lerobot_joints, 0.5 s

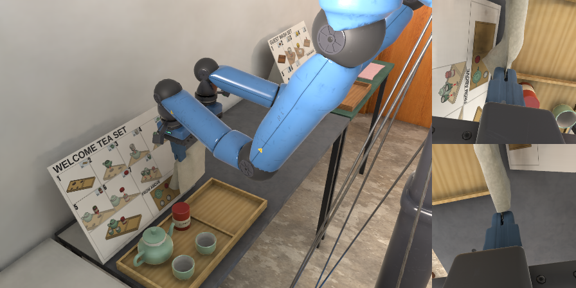R joints -21 24 83 3 -106 -68, 543 -21 188, 0 5 -100, 100 -1 0, 2. L joints -9 20 89 9 -107 -78, 544 108 186, 0 -16 -99, -100 0 0, 3. Torso joints 806. Base. Camera -107 877 863, 47 -70 -54, -83 -56 1
{"right_j1.pos": -21.2, "right_j2.pos": 24.2, "right_j3.pos": 82.7, "right_j4.pos": 2.8, "right_j5.pos": -105.9, "right_j6.pos": -67.7, "right_grip.pos": 2, "left_j1.pos": -9.3, "left_j2.pos": 19.6, "left_j3.pos": 88.9, "left_j4.pos": 9.3, "left_j5.pos": -106.9, "left_j6.pos": -78.1, "left_grip.pos": 3, "t1.pos": 806.5, "forward.pos": 0.0, "left.pos": 0.0, "turn_left.pos": 0.0}

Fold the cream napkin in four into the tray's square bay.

{"right_j1.pos": -21.4, "right_j2.pos": 24.3, "right_j3.pos": 82.6, "right_j4.pos": 2.7, "right_j5.pos": -105.9, "right_j6.pos": -67.6, "right_grip.pos": 4, "left_j1.pos": -9.1, "left_j2.pos": 19.5, "left_j3.pos": 89.0, "left_j4.pos": 9.3, "left_j5.pos": -106.9, "left_j6.pos": -78.3, "left_grip.pos": 5, "t1.pos": 806.5, "forward.pos": -0.9, "left.pos": 11.3, "turn_left.pos": -0.1}
